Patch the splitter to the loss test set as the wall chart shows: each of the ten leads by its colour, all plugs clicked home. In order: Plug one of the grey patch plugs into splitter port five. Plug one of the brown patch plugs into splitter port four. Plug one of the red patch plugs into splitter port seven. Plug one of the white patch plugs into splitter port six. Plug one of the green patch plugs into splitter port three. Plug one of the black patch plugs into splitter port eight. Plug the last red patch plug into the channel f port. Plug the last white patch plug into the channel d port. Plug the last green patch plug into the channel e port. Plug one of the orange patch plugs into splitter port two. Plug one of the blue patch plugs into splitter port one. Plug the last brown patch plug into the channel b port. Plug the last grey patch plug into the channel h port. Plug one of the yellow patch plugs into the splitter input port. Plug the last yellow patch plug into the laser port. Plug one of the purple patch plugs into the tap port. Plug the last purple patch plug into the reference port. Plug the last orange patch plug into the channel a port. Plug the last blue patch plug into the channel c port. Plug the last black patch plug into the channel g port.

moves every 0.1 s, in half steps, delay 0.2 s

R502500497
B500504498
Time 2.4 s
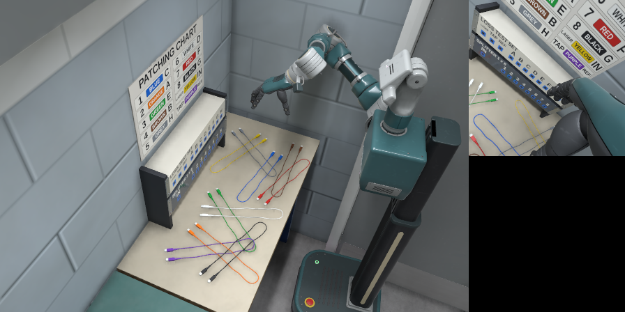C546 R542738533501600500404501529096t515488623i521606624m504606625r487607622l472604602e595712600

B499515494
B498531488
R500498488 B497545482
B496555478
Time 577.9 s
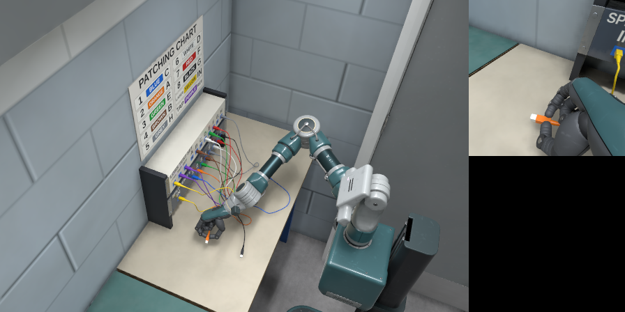C546 R491830464480586454406497535000t518536606i519556608m506545563r490543556l478542551e578767536

R523482497498546492500t502513493i502488492
R523484497498546492500i503487492
R522484495497546493500
R524482496497548493500
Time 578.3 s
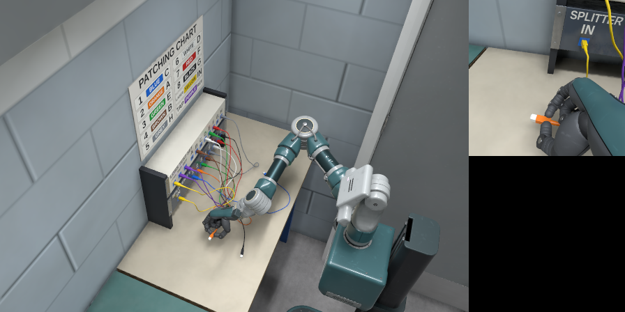C546 R495826464470587461424502564000t518536606i518556608m506545563r490543556l478542551e573766533

R525480497497548493500
R527478498497546493500
R529474501496546495500
R534466506497546498500e478474478
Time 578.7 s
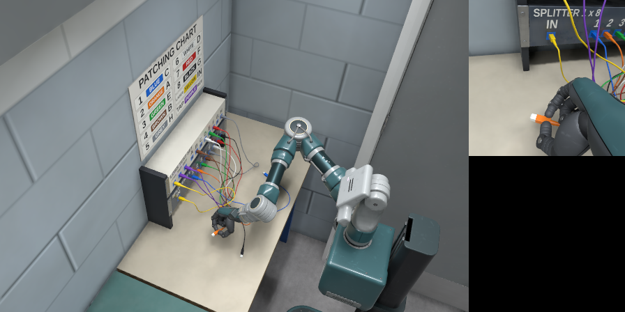C546 R500822464461587471451507587000t518536606i518556608m506545563r490543556l478542551e565763528

R539456512497546498500e490462482
R548444522497544501500e510434487
R555430533500538504500e539404493
R551420547504534505500e564390494
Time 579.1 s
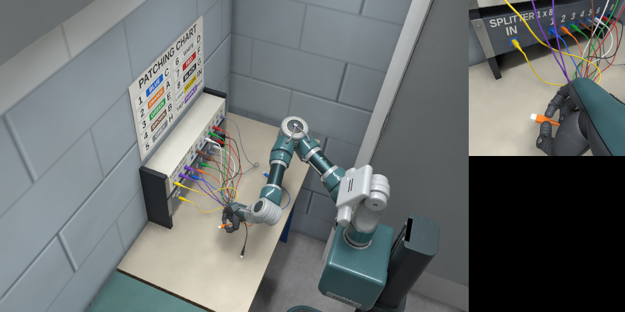C546 R506816467454587481478509597000t518536606i518556608m506545563r490543556l478542551e563758525

R535418558504530505500e579400497
R506426567505528503500e569434502
R476438574509528501500t502512494i503489493e545456495
R449452577508528498500t501510495i502490494e518466485
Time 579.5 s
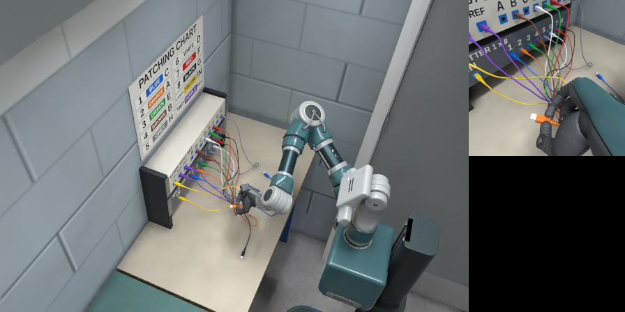C546 R515797479446584497506507600000t518536606i518556608m506545563r490543556l478542551e578735524

R430462572508526498500t501508496i500491494e494480482
R423470570508524498500t501510494i496490493e474494482
R421474569508524498500t502511494i500489493
R424478568508522498500t502513493i501488492
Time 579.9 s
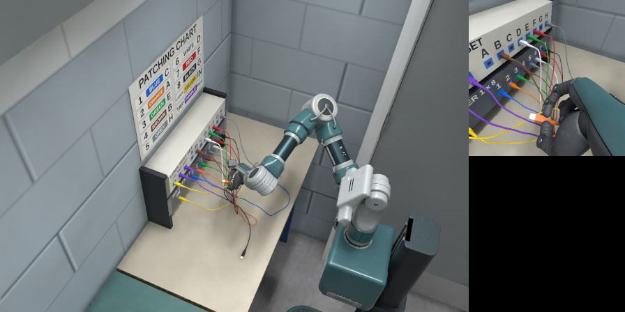C546 R504788496448585512525502597000t517536606i521556608m506545563r490543556l478542551e578731521

R431490564507518497500t503514492
R443504552504512498500t502515492i502487492
R461516537502506501500i501486491
R479518520
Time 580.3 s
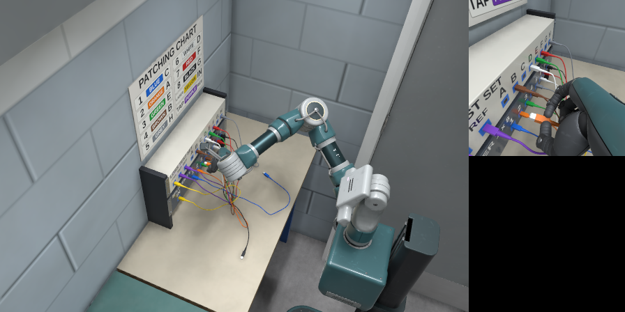C546 R489785512453585523539497592000t518536606i521556608m506545563r490543556l478542551e570733518

Rt502512493i501488492
R499500497t502508496i501492495
Rt502506497i501493496
Ri500493496
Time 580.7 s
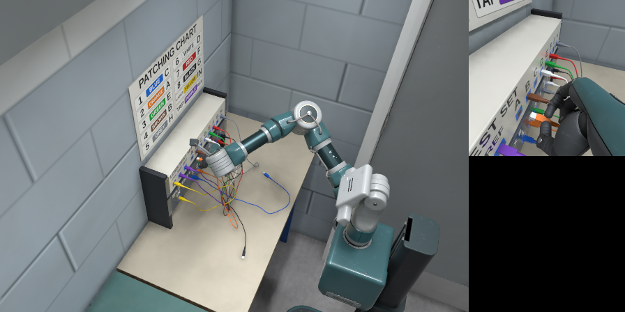C546 R484788516453585524541497591000t518536606i520556608m506545563r490543556l478542551e569734518

hold
hold
R495504501500498496500
R487506506500496493500
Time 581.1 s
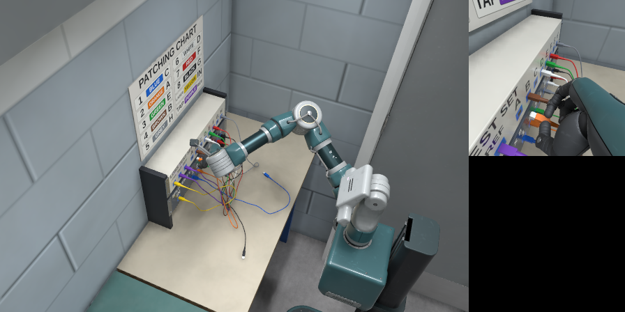C546 R484787516453585524541497591000t519536607i519556608m506545563r490543556l478542551e569734518

R484506507500496493500
R487502506500498496500
R493500500
hold
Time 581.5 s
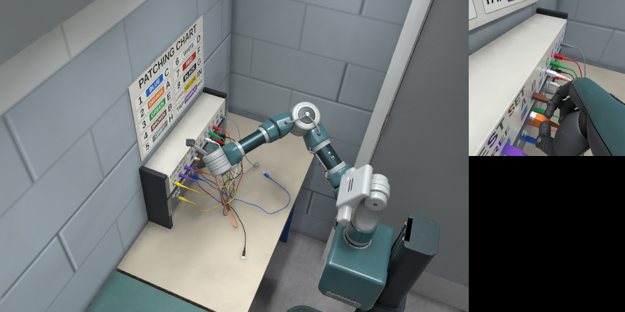C546 R482789517456587523539496592000t519536607i519556608m506545563r490543556l478542551e567735517

hold
hold
R501500498
hold
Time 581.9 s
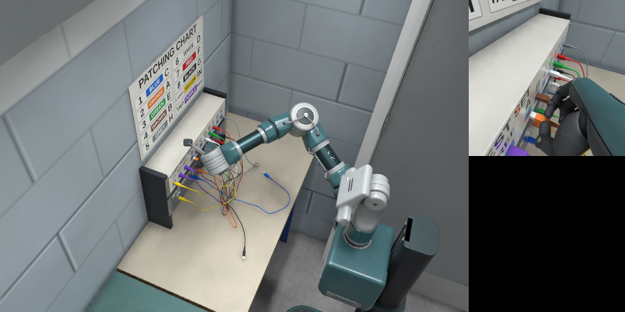C546 R481789518456587523538495592000t519536607i519556608m506545563r490543556l478542551e566736517

R499500497
R498500499
R496500500
R496498500
R496498500
Rt501508496
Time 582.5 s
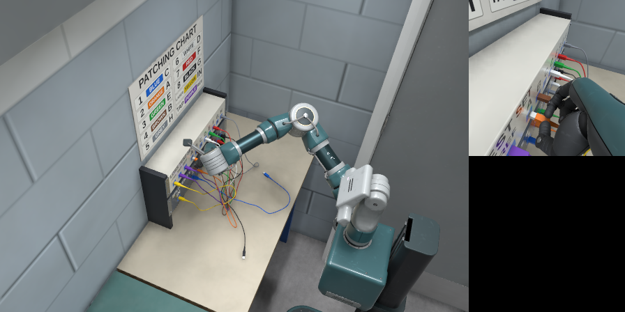C546 R480789518456587523538495592000t519536607i519556608m506545563r490543556l478542551e566736517

Rt501509495i501492495
R497500501t501511494i501490494
Rt502512493i502489493
Rt502514492i503488493
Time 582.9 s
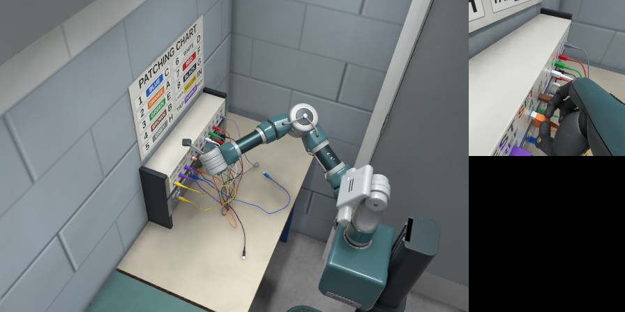C546 R480789518456587523539495592000t519535607i519556608m506545563r490543556l478542551e565736516

Rt502515491i503487492
R500498500
R500494500
R499490502
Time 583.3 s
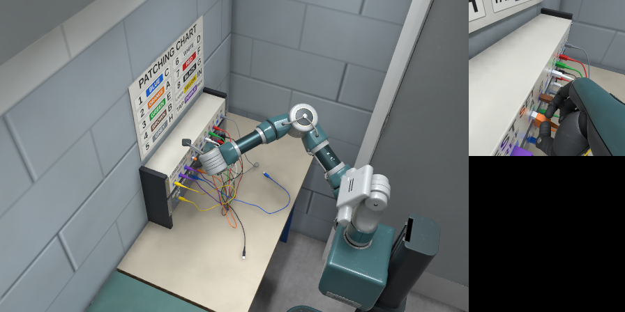C546 R480789518456587523539495592000t518535607i518556608m506545563r490543556l478542551e565736516

hold
hold
hold
Rt502517490i503485490
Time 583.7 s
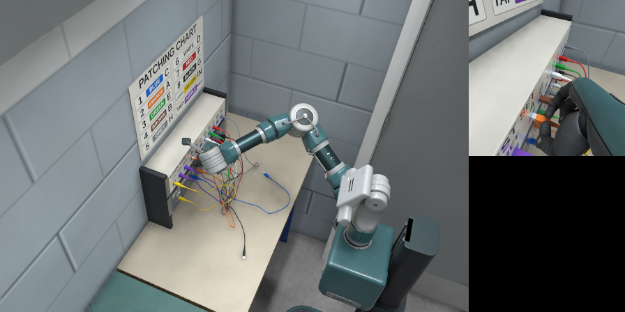C546 R480788518457587523538495592000t518536607i518556608m506545563r490543556l478542551e565736516

R497496501500502500500t503522486i504481486
R495496501t503522485
R493496500500504500500t503523485i504480485
R493498500
R493498500500502500500
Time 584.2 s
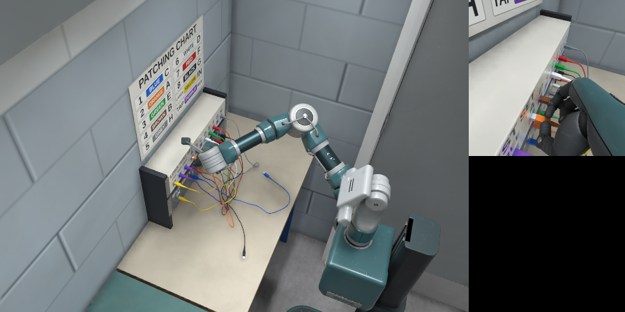C546 R480788518457587523539495592000t518536607i519556608m506545563r490543556l478542551e565736516

R493498500500502500500t505522485
R491498499
R490500501
R490500501
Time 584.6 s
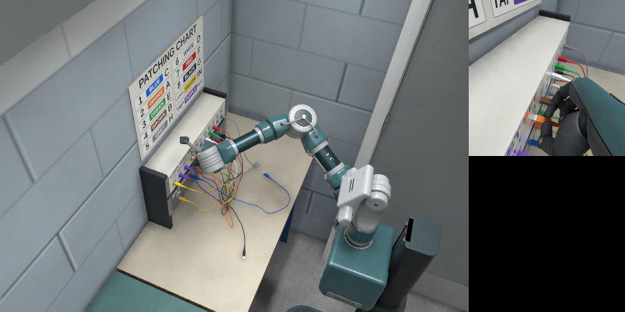C546 R479788519458587524541495591000t516536607i519556609m506545563r490543556l478542551e564736515

R488498500
R487498502
hold
hold
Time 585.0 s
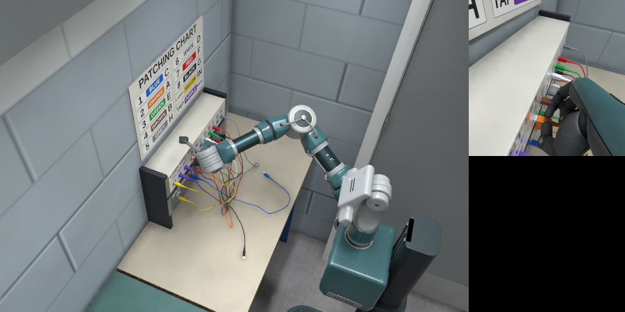C546 R479788519458587524542495591000t516536607i519557609m506545563r490543556l478542551e563736514

hold
hold
R497500498
R496500500
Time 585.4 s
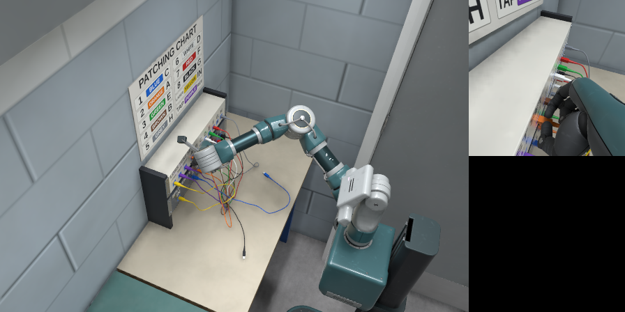C546 R477788519458587524542495591000t516536607i519557609m506545563r490543556l478542551e563736514

hold
R493500500
R496500500
R498500499
hold
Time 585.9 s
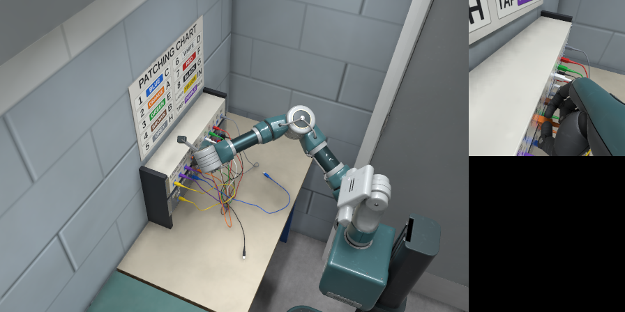C546 R477787519458587524542495591000t516536607i519557609m506545563r490543556l478542551e562736514

R501500498t507522485
R502500497
R504500498
hold
